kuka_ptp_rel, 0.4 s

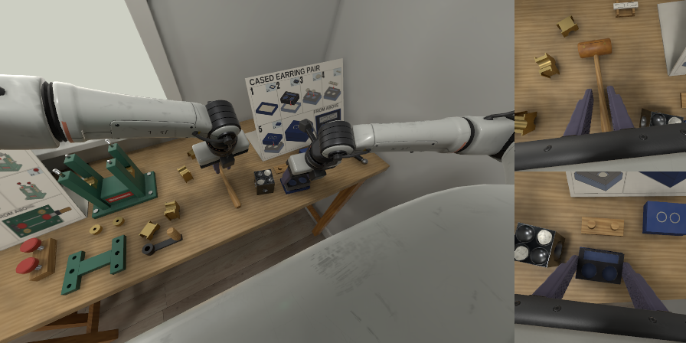R joints 65 72 -84 132 -126 76 73, 402 -297 44, 33 -6 -94, -16 -99 0, 82. L joints 104 -6 -116 82 -96 65 95, 514 -74 88, 39 2 -92, 6 -100 0, 27. Torso joints 406. Base. Head -24 52. Camera 139 -31 518, 57 -25 -78, -41 -91 0

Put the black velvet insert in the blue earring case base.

R: PTP_REL {A1 -0.46, A2 -0.22, A3 -0.20, A4 -0.53, A5 -0.53, A6 -0.50, A7 -0.04}
R: GRIP(77.7)
